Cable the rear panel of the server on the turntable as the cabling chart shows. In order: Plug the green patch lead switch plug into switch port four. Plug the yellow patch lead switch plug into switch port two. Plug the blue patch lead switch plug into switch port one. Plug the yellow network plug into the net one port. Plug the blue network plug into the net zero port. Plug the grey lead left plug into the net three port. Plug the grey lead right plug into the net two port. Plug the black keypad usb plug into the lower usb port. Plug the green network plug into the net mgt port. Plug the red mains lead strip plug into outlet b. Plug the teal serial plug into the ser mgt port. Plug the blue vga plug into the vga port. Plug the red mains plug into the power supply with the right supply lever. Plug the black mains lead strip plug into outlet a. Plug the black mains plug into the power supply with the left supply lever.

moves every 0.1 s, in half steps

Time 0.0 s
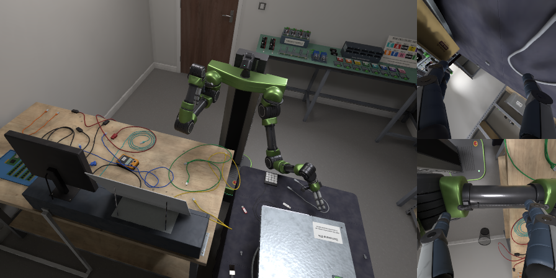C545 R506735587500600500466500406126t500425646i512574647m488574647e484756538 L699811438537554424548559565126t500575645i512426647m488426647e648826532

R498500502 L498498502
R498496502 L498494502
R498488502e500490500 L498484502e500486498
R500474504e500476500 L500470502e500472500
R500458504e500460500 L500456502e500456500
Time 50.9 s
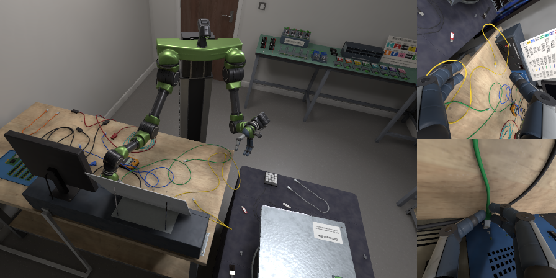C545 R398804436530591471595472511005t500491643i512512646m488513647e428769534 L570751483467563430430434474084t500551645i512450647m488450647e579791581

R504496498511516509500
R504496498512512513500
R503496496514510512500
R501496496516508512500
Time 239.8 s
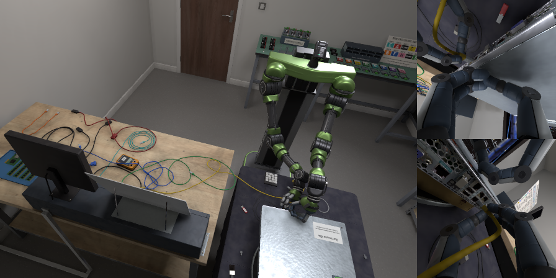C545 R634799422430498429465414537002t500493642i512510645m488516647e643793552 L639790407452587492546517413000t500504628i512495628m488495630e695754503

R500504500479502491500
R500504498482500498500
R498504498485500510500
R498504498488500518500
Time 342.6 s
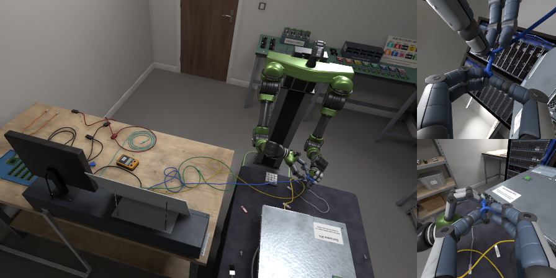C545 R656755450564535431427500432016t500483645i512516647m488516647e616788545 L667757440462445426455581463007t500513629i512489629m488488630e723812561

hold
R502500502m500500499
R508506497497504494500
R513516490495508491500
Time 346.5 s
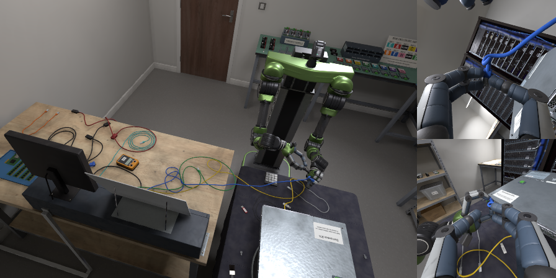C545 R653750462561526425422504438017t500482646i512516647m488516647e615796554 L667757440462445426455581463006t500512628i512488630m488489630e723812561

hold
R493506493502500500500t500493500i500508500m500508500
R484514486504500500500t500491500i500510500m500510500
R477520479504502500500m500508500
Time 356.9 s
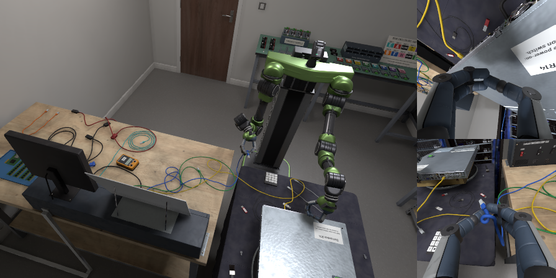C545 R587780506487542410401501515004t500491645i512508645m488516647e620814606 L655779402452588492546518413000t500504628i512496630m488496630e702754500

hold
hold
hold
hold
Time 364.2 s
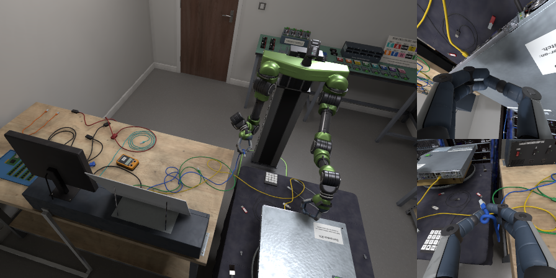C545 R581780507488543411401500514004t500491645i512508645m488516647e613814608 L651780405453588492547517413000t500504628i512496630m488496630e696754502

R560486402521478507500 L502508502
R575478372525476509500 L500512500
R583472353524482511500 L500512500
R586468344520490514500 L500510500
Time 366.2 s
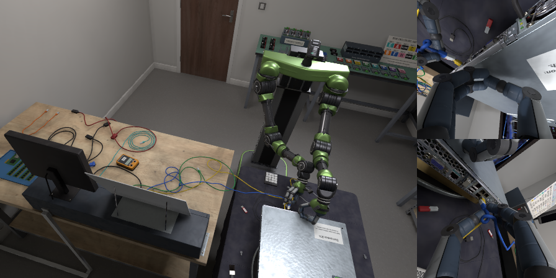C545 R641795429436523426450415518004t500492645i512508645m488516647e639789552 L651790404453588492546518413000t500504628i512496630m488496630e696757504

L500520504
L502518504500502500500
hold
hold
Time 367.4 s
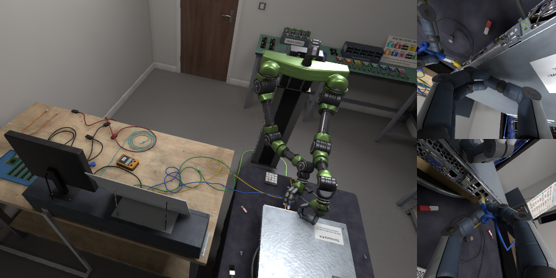C545 R641795429436522426450415518004t500492645i512508645m488516647e639789552 L651790404453588492546517413000t500504628i512496627m488496630e696758504

hold
Li500500503
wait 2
R499502492
R500506484500502498500 L502514502i500499503
R500508480500504498500
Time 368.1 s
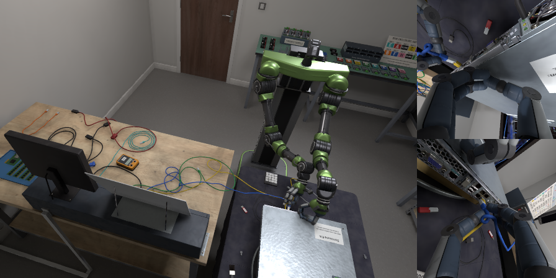C545 R641795428436523427450415518004t500492645i512508645m488516647e639789551 L651790404452588492546517413000t500504628i512496627m488496630e696758504

R500508480500504498500
R500506482500504498500 Lt500501500
R500504486 Lt500501500
R499504492500502498500 Lt500500501
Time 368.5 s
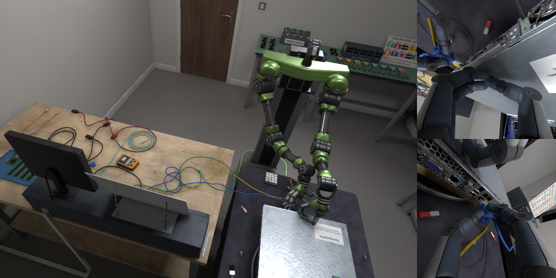C545 R641797425435523428449416519004t500492645i512508645m488516647e640786549 L651790404452588492546517413000t500505628i512496627m488496630e696757504

Lt500499500
Li500500503
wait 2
R500500498
R499500494
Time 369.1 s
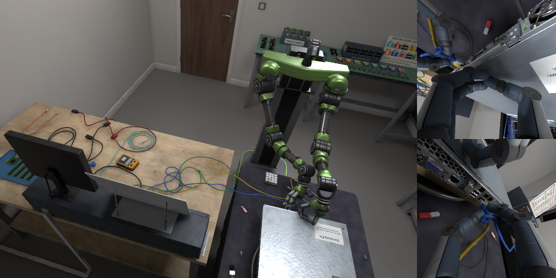C545 R641797424435523428449416519004t500492645i512508645m488516647e640785548 L651790404452588492546517413000t500504628i512496627m488496630e696757504

R497502492
R493504493
R491504495
R493504495
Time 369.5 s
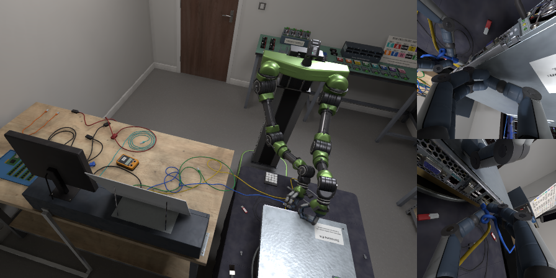C545 R640797423435523428449416519004t500492645i512508645m488516647e640785547 L651790404452588492546517413000t500504628i512496627m488496630e696758504

R496502497 Lt500499500i500501503
hold
hold
R500498500499498504500
R504498501497496506500
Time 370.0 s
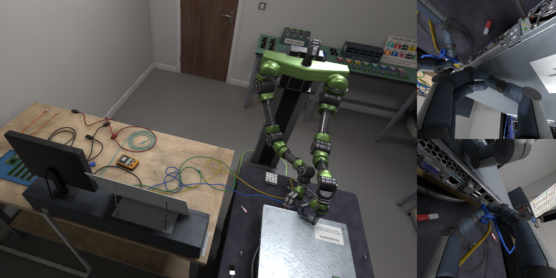C545 R640797423435523428449416519004t500492645i512509645m488516647e640785547 L651790404452588492546517413000t500504628i512496627m488496630e696757504

R502498502491488507500
R500498502486478504500
R494500503486470498500
R490500503485466494500 L500514504
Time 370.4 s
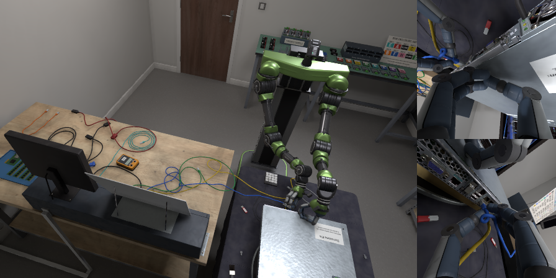C545 R640797423441518421449416519004t500492645i512509645m488516647e637789551 L651790404452588492546517413000t500504628i512496627m488496630e696758504

R488498503489464493500
R488498503494464497500
R488498501494466497500 Li500500503
R490500501492470497500
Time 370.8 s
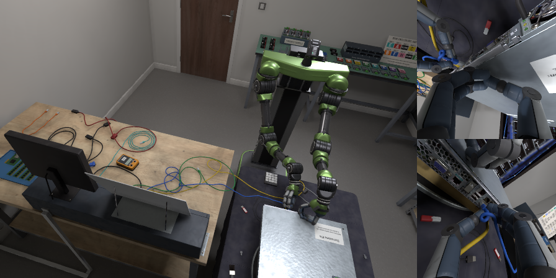C545 R639797423458515411444418512004t500492645i512509646m488516647e632795556 L651790404452588492546517413000t500504628i512496627m488496630e697758504

R492502501485476494500
R494504501479482495500
R498506500478488501500
R498506500479494511500
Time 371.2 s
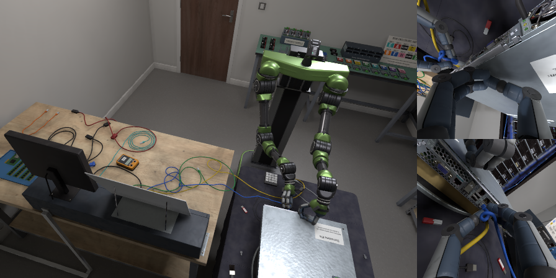C545 R638798423468508405441421513004t500492645i512509646m488516647e628798561 L651790404453588492546517413000t500504628i512497627m488496630e697758504

R500506500482498516500
R500504498484500518500
R500506498483500508500
R500506500483500496500
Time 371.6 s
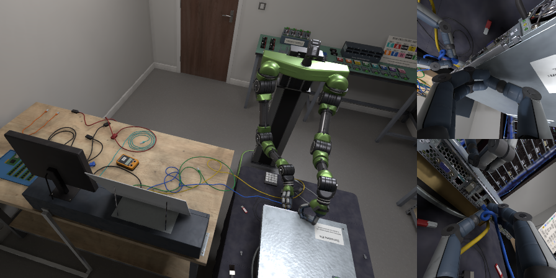C545 R638798423469497405447418520003t500492644i512509646m488516647e628800563 L651790404452588492546517413000t500504628i512497627m488496630e696758504

R498508500482500488500
R498508500482500486500 Li500499503
R498506498485502496500
R500506498491504505500
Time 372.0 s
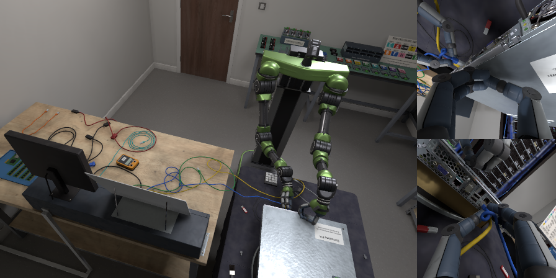C545 R638799423468490406442423527003t500493644i512510646m488516647e628801564 L651790404452588492546517413000t500504628i512496627m488496630e696758504

R500506496497508508500 Lt500500499
R501506494503512506500 Lt500500499
R501502496504512501500 Lt500499500
Lt500499500
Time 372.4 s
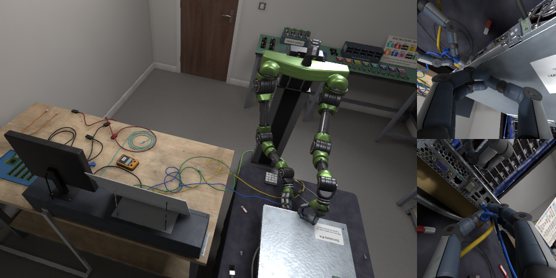C545 R638800422464488407447421531003t500493644i512509646m488517647e629800563 L651790404452588492546517413000t500505628i512496627m488496630e696758504

hold
hold
hold
hold
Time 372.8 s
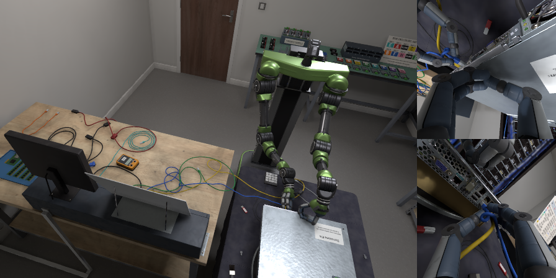C545 R638800422462489408447421531003t500492644i512509646m488517647e629800563 L651790404452588492546517413000t500504628i512496627m488496630e696758504

Rt500487502i500506500m500499499
Rt500480502i500509500
Rt500480501i500511500
Rt500491500i500505500m500499499
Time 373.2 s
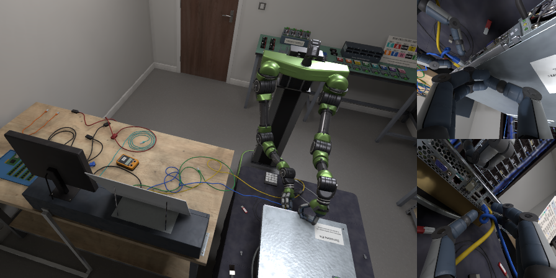C545 R638800422462489408447421531026t500474646i512518646m488517646e629799563 L651790404452588492546517413000t500504628i512496627m488496630e696758504

R500502500t500505500i500498501
Rt500510500i500495500m500498500
Rt500509500i500495500m500498501
hold
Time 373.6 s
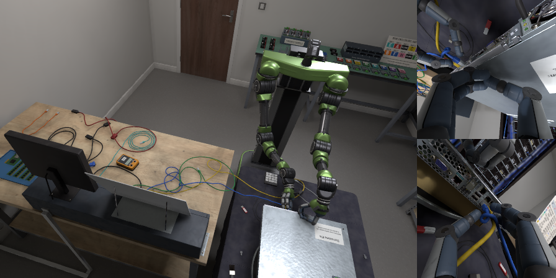C545 R638800422462489408447421531015t500483646i512514646m488516647e629799563 L651790404452588492546517413000t500504628i512496627m488496630e696758504

Rm500498501
hold
Rt500501500m500498500
Rm500498499
Rm500498497
Rm500499497
R500500500m500499497
R501500508m500500499
R504498516m500501501
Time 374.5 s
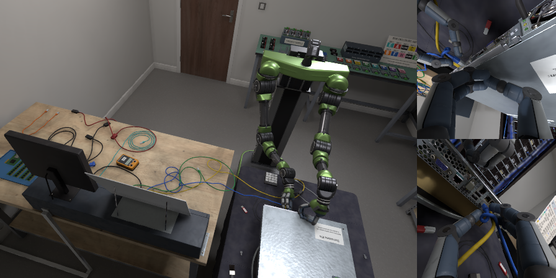C545 R638800423462489408447421531012t500484646i512513646m488515644e629800563 L651790404452588492546517413000t500504628i512496627m488496630e697758504

R505498522m500501502
R505498524t500501500
Ri500500501
hold
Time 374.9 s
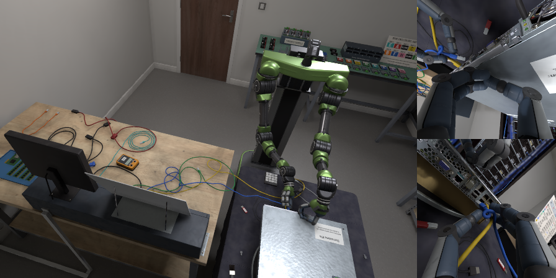C545 R639800426462489408447421531012t500485646i512513646m488517646e629801566 L651790404452588492546517413000t500504628i512496627m488496630e696758504

hold
R500500502
hold
hold
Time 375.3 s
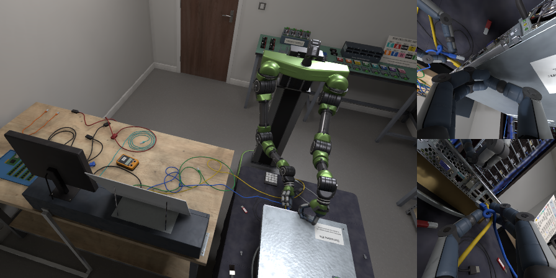C545 R639800426462489408447421531012t500485646i512513647m488517646e629801566 L651790404452588492546517413000t500504628i512496627m488496630e697758504

hold
hold
hold
Rt500507499i500488495m500498500
hold
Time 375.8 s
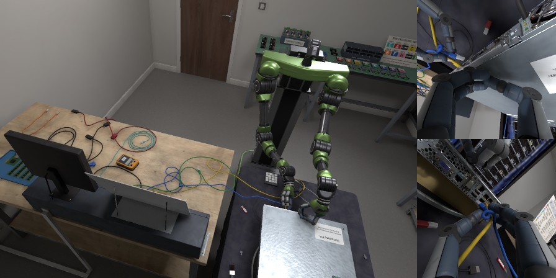C545 R639800426462489408447421531008t500487646i512509645m488516646e629801566 L651790404452588492546517413000t500504628i512496627m488496630e697758504

Rt500509498i500486493
Rt500512497i500483491
Rt500515495i500480488
Rt500518493
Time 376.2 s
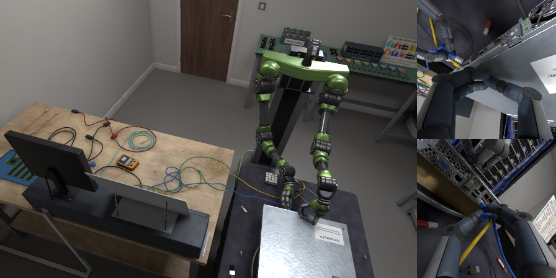C545 R639800426462489408447421531004t500490647i512507644m488515647e629801566 L651790404452588492546517413000t500504628i512496627m488496630e697758504

Rt500520490
Rt500521488
hold
hold
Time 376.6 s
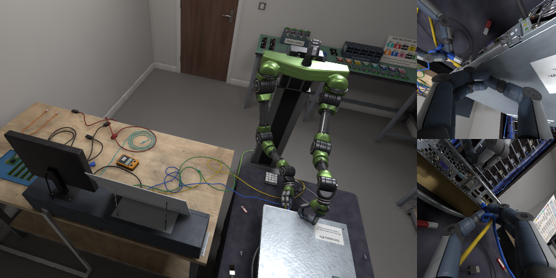C545 R639800426462489408447421531002t500493645i512509644m488515646e629801566 L651790404452588492546517413000t500504628i512496627m488496630e697758504

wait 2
Lt500500501
R500500500 Lt500500501
R500500496 Lt500499500
R499500492 Lt500500499
R497500490
R497500488
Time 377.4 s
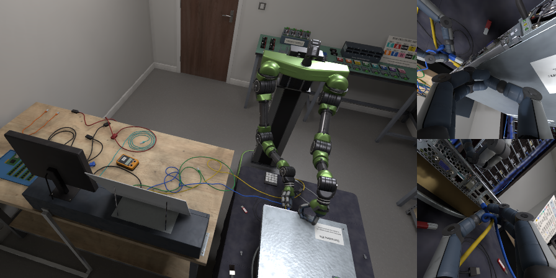C545 R639800425462489408447421531002t500493645i512509644m488515646e629801565 L651791404452588492546517413000t500505628i512497627m488496630e697758504

R497500488
R497500488 Lt500499500
R497498488
R497498490 L502512502
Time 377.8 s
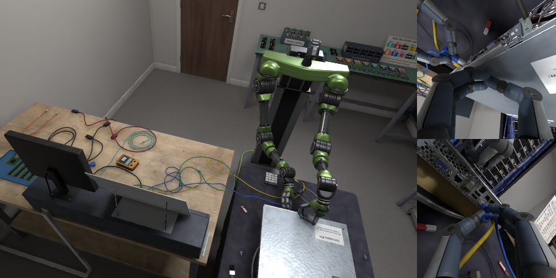C545 R638800423462489408447421531002t500493644i512510644m488515646e629800564 L651791404452588492546517413000t500505628i512497626m488496630e696758504

R497498490
R497500490t500498501
Rt500496502
Rt500495503
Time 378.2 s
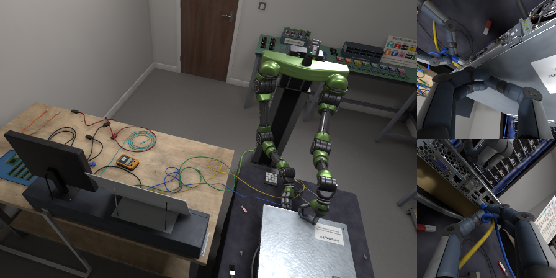C545 R638800423462489408447421531003t500492644i512509643m488515646e629800564 L651790404452588492546517413000t500505628i512497627m488496630e697757504

Rt500496503i500481491 L502514502
Rt500497503i500484493
Rt500498503i500485494
hold
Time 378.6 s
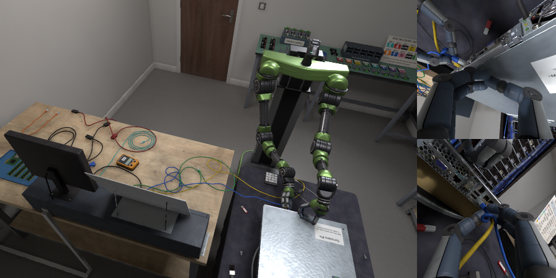C545 R638800423462489408447421531002t500492645i512509644m488515646e629800564 L651790404452588492546517413000t500505628i512497627m488496630e697757504

R498500486
L504514501
R498500484
R498500482 L506514501t500499500
Lt500499500
Lt500499500
Lt500499500i500498503
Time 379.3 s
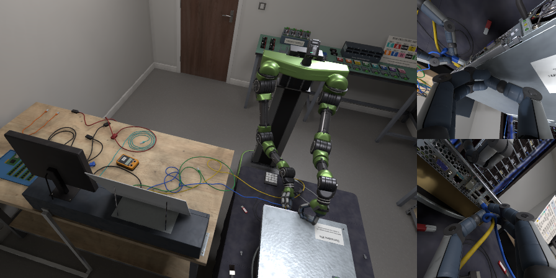C545 R638800423463489408447421531002t500494645i512510645m488515646e629800563 L651790404452588492546517413000t500505628i512497627m488496630e697757503

Lt500500499
Lt500500499
Lt500499500
Lt500499500
R496498486 L504514501
R497498492 L500514502
R500500496
R500500500
R502500502
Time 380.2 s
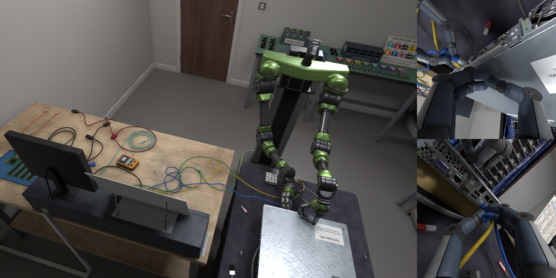C545 R638800424462489408447421531003t500492646i512510645m488515646e629800564 L651790404452588492546517413000t500505628i512497627m488496630e697757503

R502500502
R502498504t500504499i500489495
Rt500506498i500492497
Rt500505498
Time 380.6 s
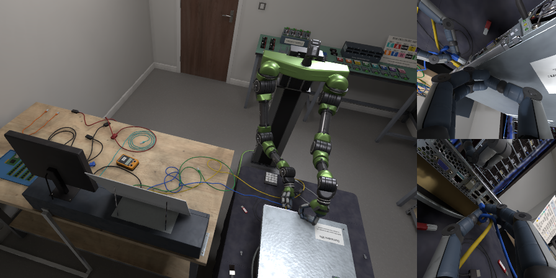C545 R639800424462489408447421531006t500487649i512506643m488515646e629801564 L651791404452588492546517413000t500505628i512496626m488496630e697758504

Rt500504499i500493497
Rt500502499i500492497
Rt500502500i500493498
hold
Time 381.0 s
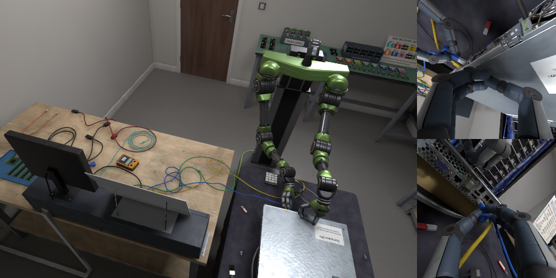C545 R639800424462489408447421531007t500486649i512506644m488515646e629801564 L651791404453588492546517413000t500505628i512496626m488496630e697758504

hold
Rt500512493i500492495m500506500
Rt500515491i500489492
Rt500516490
